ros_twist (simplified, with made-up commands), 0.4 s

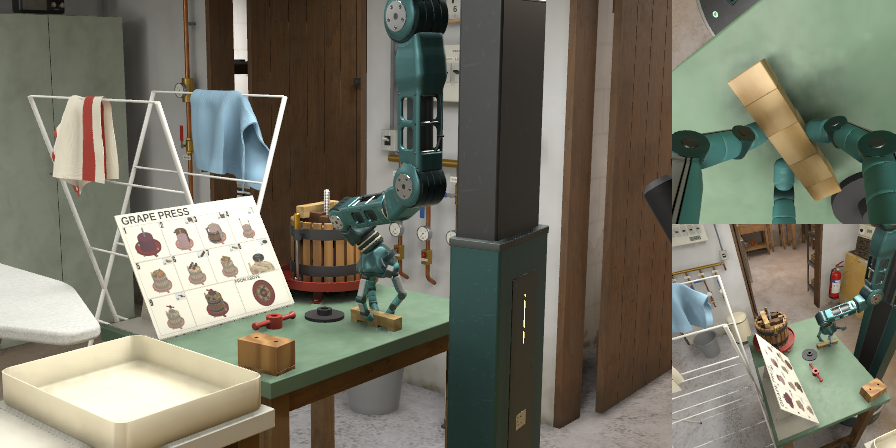R 230 -101 30, -1 -3 -100, 94 34 -2, 33, tips 0 -24 151, 25 14 152, -19 11 151. Base. Camera -900 1703 621, 56 -81 -18, -82 -57 0

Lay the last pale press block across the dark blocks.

twist: {linear: {x: 0.014, y: -0.022, z: 0.086}, angular: {x: 0.02, y: -0.07, z: 0.17}}
gripper: {position: 0.018}
thumb: {thumb_x: 0.000, thumb_y: 0.000, thumb_z: 0.000}
index: {index_x: 0.000, index_y: 0.000, index_z: 0.000}
middle: {middle_x: 0.000, middle_y: 0.000, middle_z: 0.000}
cmd_vel: {linear: {x: 0.000, y: 0.000}, angular: {z: 0.000}}
